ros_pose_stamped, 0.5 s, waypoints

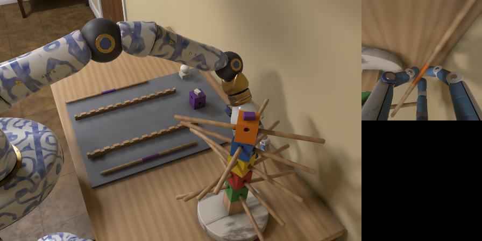R 730 -163 80, 17 -56 -81, 88 -28 38, 15, tips 0 -14 147, 14 9 147, -14 9 147. Base. Camera 284 -680 807, 28 67 -68, 92 -38 0
pose: {position: {x: 0.7301, y: -0.1628, z: 0.0802}, orientation: {x: 0.794, y: 0.525, z: -0.087, w: 0.295}}
gripper: {position: 0.0152}
thumb: {thumb_x: 0.0000, thumb_y: -0.0140, thumb_z: 0.1473}
index: {index_x: 0.0138, index_y: 0.0092, index_z: 0.1473}
middle: {middle_x: -0.0136, middle_y: 0.0089, middle_z: 0.1470}
base: {forward: 0.0000, left: 0.0000, turn_left: 0.000}

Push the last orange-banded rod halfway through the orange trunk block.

pose: {position: {x: 0.7264, y: -0.1184, z: 0.0970}, orientation: {x: 0.804, y: 0.521, z: -0.056, w: 0.280}}
gripper: {position: 0.0133}
thumb: {thumb_x: 0.0000, thumb_y: -0.0125, thumb_z: 0.1465}
index: {index_x: 0.0143, index_y: 0.0085, index_z: 0.1468}
middle: {middle_x: -0.0135, middle_y: 0.0075, middle_z: 0.1465}
